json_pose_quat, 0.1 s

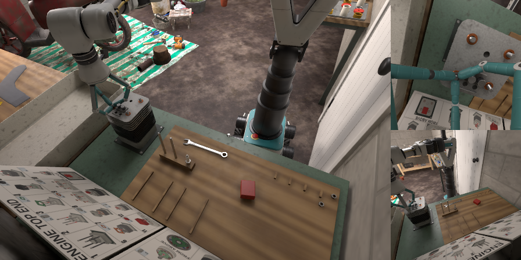R 522 -533 149, 0 0 -100, 33 95 0, 7, tips 0 -8 164, 8 6 166, -10 5 167. Base. Camera 905 -74 662, -57 -25 -78, -32 94 -7
{"arm": {"position": [0.522, -0.533, 0.149], "rotation": [0.000, -0.166, -0.986, -0.001], "gripper": 0.007, "thumb": [0.000, -0.008, 0.164], "index": [0.008, 0.006, 0.166], "middle": [-0.010, 0.005, 0.167]}, "base": [0.000, 0.000, 0.000]}

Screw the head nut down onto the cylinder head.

{"arm": {"position": [0.522, -0.534, 0.148], "rotation": [0.001, -0.131, -0.991, -0.002], "gripper": 0.011, "thumb": [0.000, -0.015, 0.167], "index": [0.012, 0.007, 0.167], "middle": [-0.012, 0.008, 0.167]}}
